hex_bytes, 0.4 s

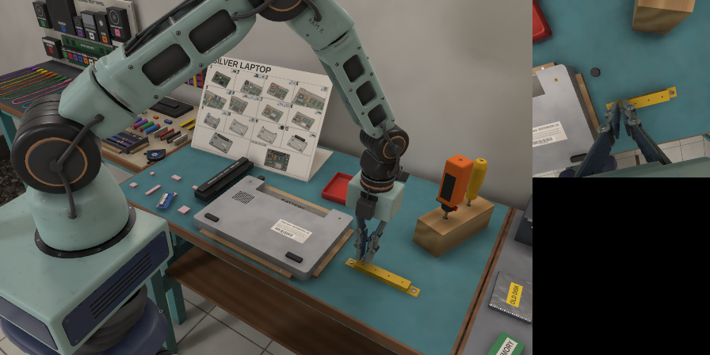R 205 663 680, 0 100 0, 81 0 -58, 7. Base. Camera 709, -1 56 83, 100 2 0

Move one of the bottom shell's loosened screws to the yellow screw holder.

8017FE819800800800FFF800800800
